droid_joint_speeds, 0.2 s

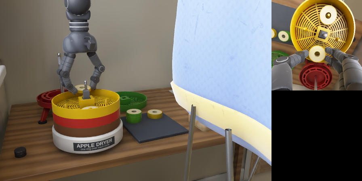R joints 102 4 -113 97 -66 9 87, 686 157 169, 0 0 -100, -11 99 0, 50, tips 0 -37 176, 15 35 178, -15 35 178. Torso joints 769. Base. Camera -141 389 400, 85 -44 -28, -46 -89 0

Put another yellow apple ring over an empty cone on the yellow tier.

[-0.08, -0.01, -0.04, -0.03, 0.03, -0.07, -0.02, 0.77, 0.000, 0.000, 0.000, 0.000, 0.000, 0.000, 0.000, 0.000, 0.000, 0.000, 0.000, 0.000, 0.00]
